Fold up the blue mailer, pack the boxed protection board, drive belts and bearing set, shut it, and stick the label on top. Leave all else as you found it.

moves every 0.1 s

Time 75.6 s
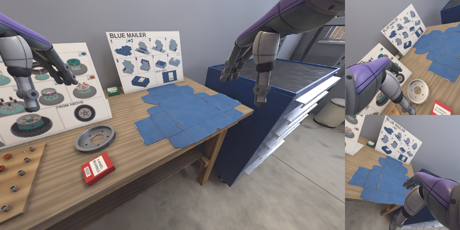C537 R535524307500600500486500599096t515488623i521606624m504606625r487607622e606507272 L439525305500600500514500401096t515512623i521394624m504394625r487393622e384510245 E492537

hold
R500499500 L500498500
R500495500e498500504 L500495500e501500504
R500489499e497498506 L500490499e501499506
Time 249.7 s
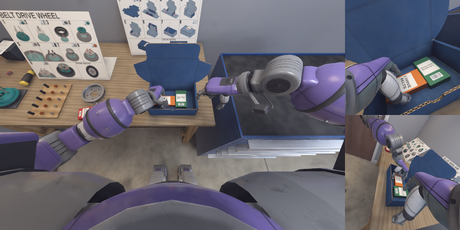C565 R535599308495600503412494547049t515503624i515591625m506543574r490540566e620545254 L488628327525597504499505400032t516484624i515420625m506455563r490457556e411587260 E500566

Lt500501500i500499500
Lt500501500
Lt500502500i500498500
Lt500502500i500498500
Lt500507500i500495500m500500502r500501501
Lm500501506r500502505
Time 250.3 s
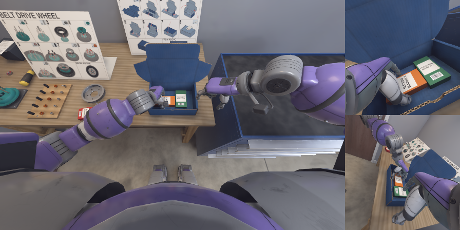C565 R535599308495600503412494547049t515503624i515591625m506543574r490540566e620545254 L488629327525597504499505400039t516489624i515416625m506455563r490457556e411587260 E500566

Li500498500m500502507r500503507
Lm500501507r500502506
Lt499500500m500500506r500501505
hold
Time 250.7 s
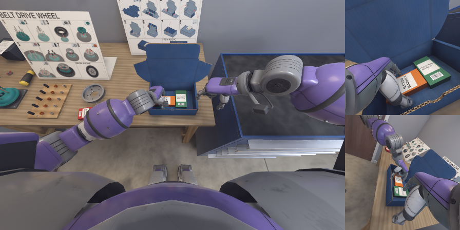C565 R535599308495600503412494547049t515503624i515591625m506543574r490540566e620545254 L488629327525597504499505400044t516494624i515413625m506457572r490460564e411587260 E500566

hold
L500484500t500501500i500499500
L499466499t500502500i500498500
L494456498499502501500e490486515
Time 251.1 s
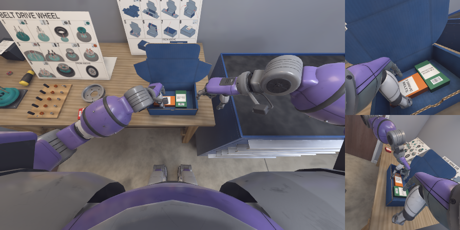C565 R535599308495600503412494547049t515503624i515591625m506543574r490540566e620545254 L488621327525597505499505400045t515494624i515413625m506457574r490460566e411585261 E500566

L488455496497504503500t500502500i500498500e486481518
L477458495496504504500e479476513
L466466493495503504500t500502500i500498500
L455481493496502504500
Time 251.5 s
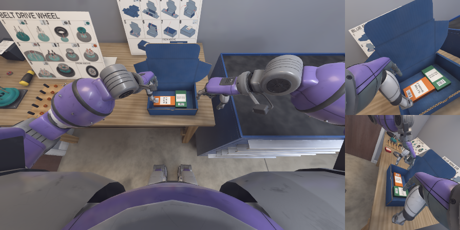C565 R535599308495600503412494547049t515503624i515591625m506543574r490540566e620545254 L478604325520598499494500400048t515496624i515411625m506457574r490460566e401576266 E500566

L449495494497501504500t500502500i500498500
L447501495497500504500
L447502495497499504500t500502500i500498500
L447503495497499504500i500499500
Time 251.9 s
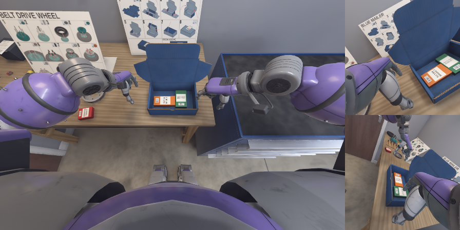C565 R535599308495600503412494547049t515503624i515591625m506543574r490540566e620545254 L458603323515599495493496400050t515497624i515409625m506457574r490460566e386561255 E500566

L447504494498499504500i500499500
L447505493499497506500t500501500i500499500
L447507491501495507500t500502500i500498500
L449508490502493507500
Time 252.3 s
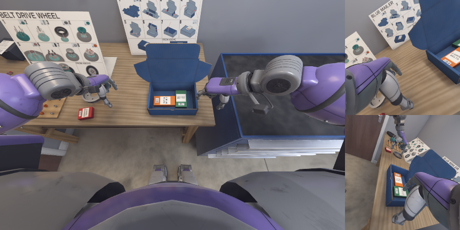C565 R535599308495600503412494547049t515503624i515591625m506543574r490540566e620545254 L432605319506600494498494400053t515499624i515407625m506457574r490460566e376542244 E500566

L449509489502492508500
L449510489502492508500
L449511489502492508500t500501500i500499500
L453513489502493508500
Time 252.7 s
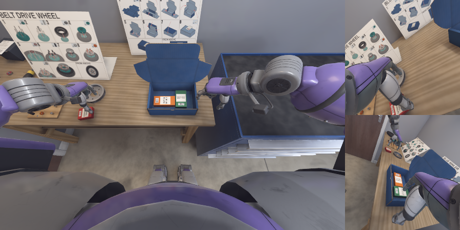C565 R535599308495600503412494547049t515503624i515591625m506543574r490540566e620545254 L409610315495600498511498401055t515501624i515406625m506457574r490460566e373523240 E500566

L457517490503493507500
L463522491504494506500
L471524493504495505500
L485516496
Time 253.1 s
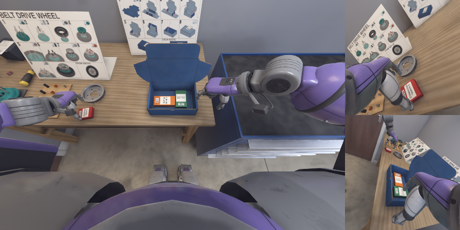C565 R535599308495600503412494547049t515503624i515591625m506543574r490540566e620545254 L392619311487599502519505402056t515501624i515405625m506457574r490460566e373521239 E500566

L495506498
hold
hold
L500510501t500499500i500501500
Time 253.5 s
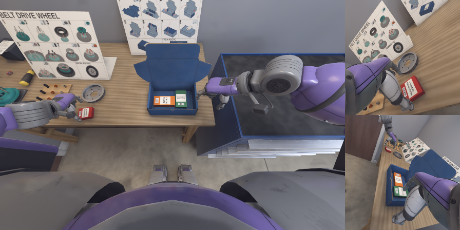C565 R535599308495600503412494547049t515503624i515591625m506543574r490540566e620545254 L391620311486599502520505402056t515501624i515405625m506457574r490460566e373522239 E500566

L500520501t500495501i500506501m500500499
L500523500t500498500i500502500m500500501
L500519500t500497500i500503500m500500501
L500510500t500493500i500506500m500500498r500499498
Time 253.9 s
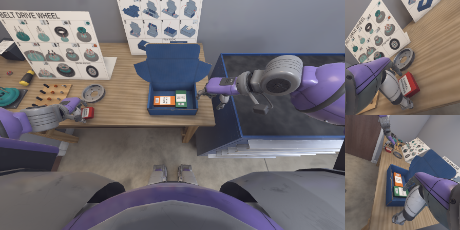C565 R535599308495600503412494547049t515503624i515591625m506543574r490540566e620545254 L391628311486599502520505402051t515498625i515409626m506457574r490460566e373531239 E500566

L500503500t500500499i500501500m499500500r500500501
Lt500502500i500497500m500500501r500500501
Lt500500499i500501500
Lt500495500
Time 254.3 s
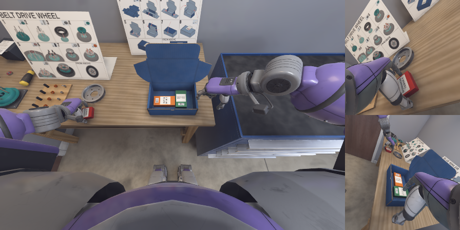C565 R535599308495600503412494547049t515503624i515591625m506543574r490540566e620545254 L391630311486599502520505402050t515497624i515409626m506457574r490460566e373532239 E500566

Lt500495500i500503500
Lt500495500i500503499
Lt500495500
Li500504500
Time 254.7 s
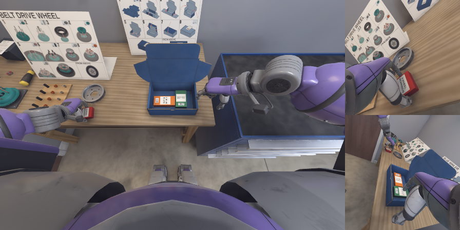C565 R535599308495600503412494547049t515503624i515591625m506543574r490540566e620545254 L391630311486599502520505402040t515490624i515415625m506457575r490460566e373532239 E500566

Lt500496500i500506500
Lt500497500
Lt500501500i500501500
Lt500495500i500506500m500500499r500500499
Lt501489499i501511499m500500497r500500497
Lt501485499i501514499
